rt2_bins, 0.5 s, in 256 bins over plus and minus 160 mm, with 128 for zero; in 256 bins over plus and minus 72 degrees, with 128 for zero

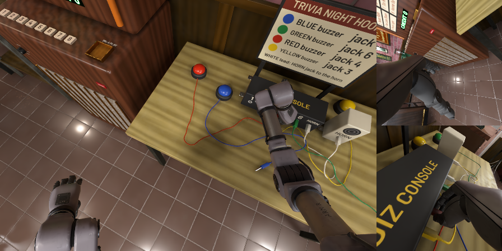R 483 -522 59, 23 2 -97, -65 -74 -17, 10, tips 13 32 124, 21 57 126, 5 57 125, -12 43 56, -28 40 51. L 326 379 131, 4 40 -92, -100 7 -2, 96, tips 15 12 123, 26 -105 124, 5 -106 125, -16 -106 122, -40 -102 103. Base. Camera 216 -13 818, 39 -9 -92, -24 -97 0

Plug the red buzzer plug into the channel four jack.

0 129 127 126 128 128 128 255 128 128 128 128 128 128 128 128 128 128 128 128 128 128 128 128 128 128 128 128 128 0 128 128 128 128 128 128 128 128 128 128 128 128 128 128 128 128 128 128
